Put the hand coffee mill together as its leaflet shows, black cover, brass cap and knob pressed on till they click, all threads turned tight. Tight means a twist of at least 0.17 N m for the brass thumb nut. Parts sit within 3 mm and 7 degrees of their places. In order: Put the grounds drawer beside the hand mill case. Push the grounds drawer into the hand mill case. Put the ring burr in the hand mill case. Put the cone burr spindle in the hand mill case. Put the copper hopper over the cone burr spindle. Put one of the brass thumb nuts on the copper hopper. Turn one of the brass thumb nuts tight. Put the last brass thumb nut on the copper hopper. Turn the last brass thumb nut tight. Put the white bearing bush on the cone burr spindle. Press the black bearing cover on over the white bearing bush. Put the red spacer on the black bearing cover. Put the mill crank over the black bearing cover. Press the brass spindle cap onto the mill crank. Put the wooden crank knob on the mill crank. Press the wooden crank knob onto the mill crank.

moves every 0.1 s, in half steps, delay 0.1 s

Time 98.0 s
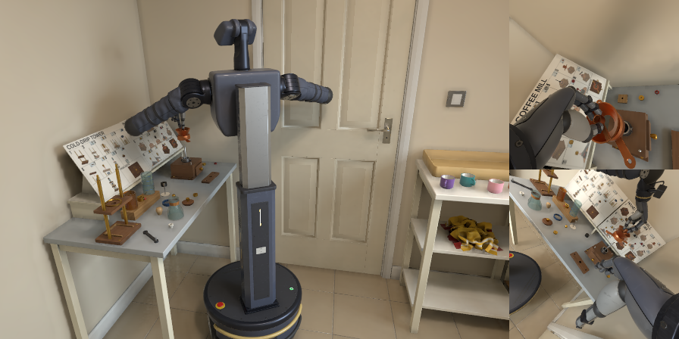C522 R487627725500600500401500489096t515488623i521606624m504606625r487607622l472604602e589583722 L391624735502600504543502410011t515469624i524442626m505444625r490457556l478458551e355600647

L498528512
L499508502500498500500
hold
hold
hold
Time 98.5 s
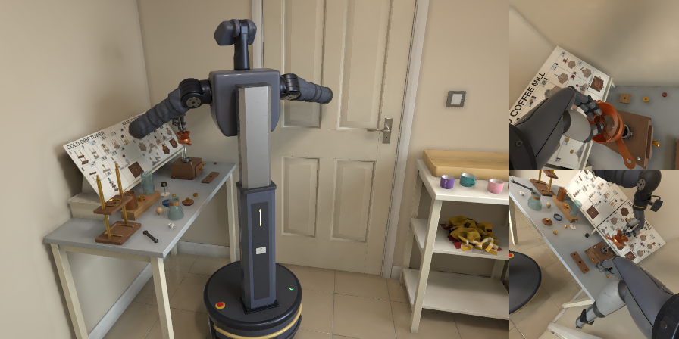C522 R487626725500600500401500489096t515488623i521606624m504606625r487607622l472604602e589583722 L391629738501600504550503413011t515469624i524442626m505444625r490457556l478458551e358604650

hold
hold
L500516500500502500500
L499536502499506502500
L500544500499508502500
L500544500499506502500
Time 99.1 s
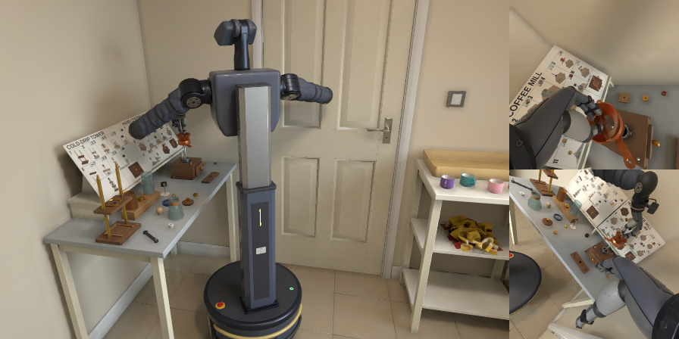C522 R487627725500600500401500489096t515488623i521606624m504606625r487607622l472604602e589583722 L391633738501600503548502412011t515469624i524442626m505444625r490457556l478458551e358605649

L500544500
L502544501500502500500
L502544501
L500542500
L500540500e504508493
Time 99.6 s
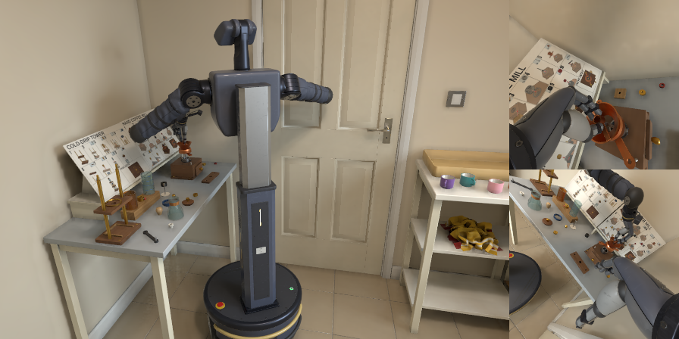C522 R487627725500600500401500489096t515488623i521606624m504606625r487607622l472604602e589583722 L391646738500600503545502411011t515469624i524442626m505444625r490457556l478458551e360609645

L500536500e503506495
L500520500
L501506498
hold
hold
